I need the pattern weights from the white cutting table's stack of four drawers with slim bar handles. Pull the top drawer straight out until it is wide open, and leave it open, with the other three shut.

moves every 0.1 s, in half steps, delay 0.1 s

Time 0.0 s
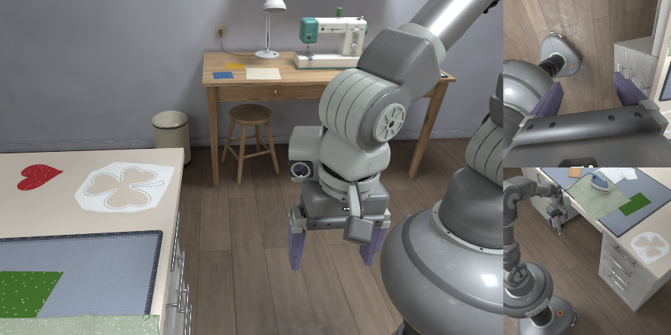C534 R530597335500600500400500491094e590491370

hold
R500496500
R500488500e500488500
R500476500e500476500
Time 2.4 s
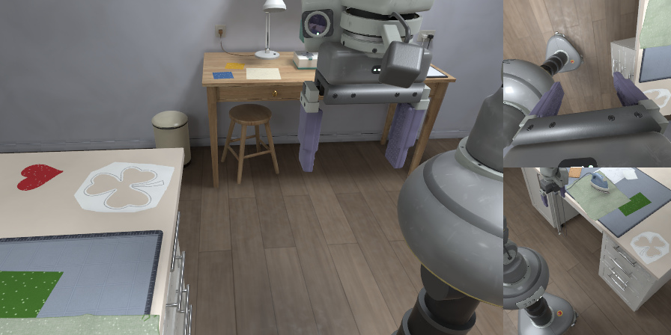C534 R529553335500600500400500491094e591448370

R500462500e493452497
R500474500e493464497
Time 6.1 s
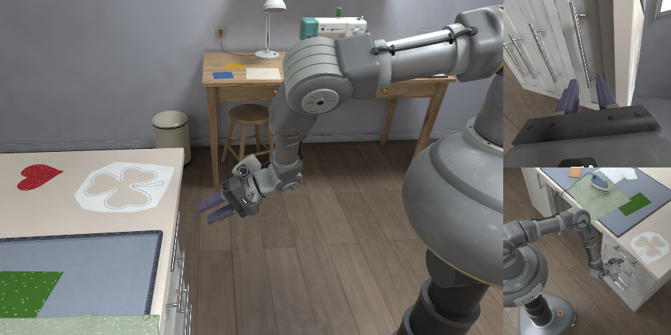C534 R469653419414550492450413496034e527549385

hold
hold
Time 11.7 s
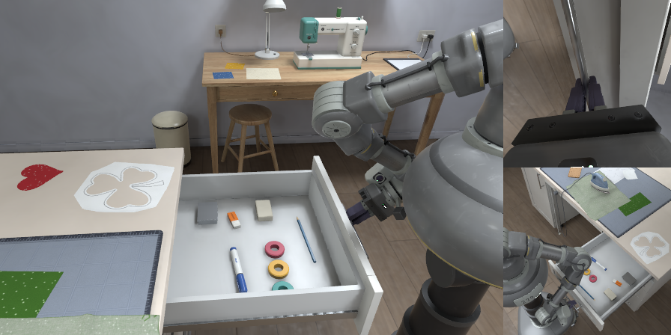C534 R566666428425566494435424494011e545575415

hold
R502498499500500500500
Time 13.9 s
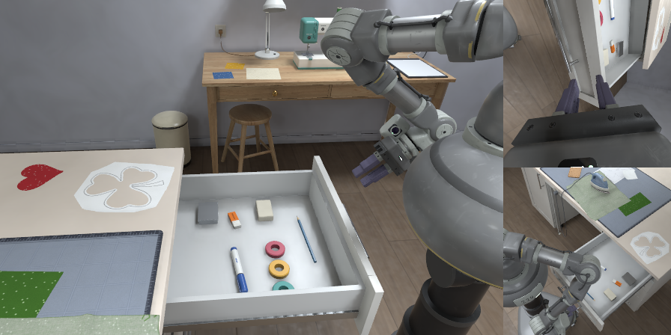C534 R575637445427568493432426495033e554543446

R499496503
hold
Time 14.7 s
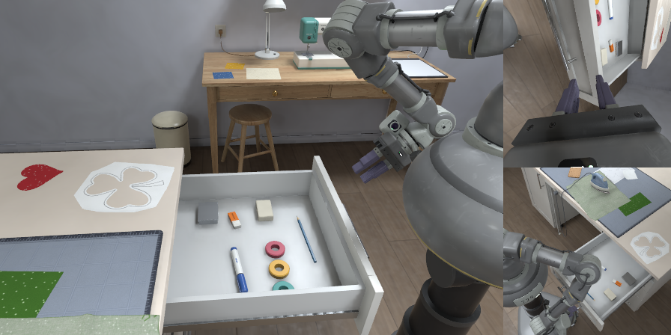C534 R575637445427568493433426495033e554543446

hold
hold
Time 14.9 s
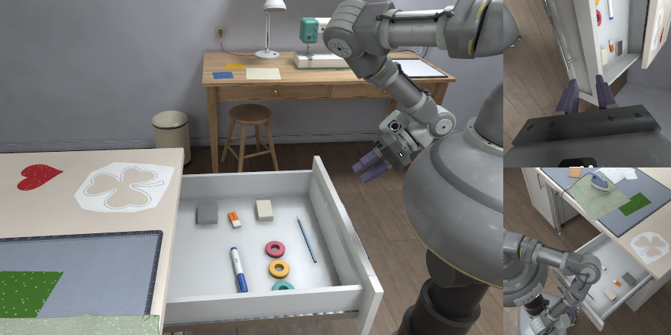C534 R575637445427568493433426495033e554543446

done
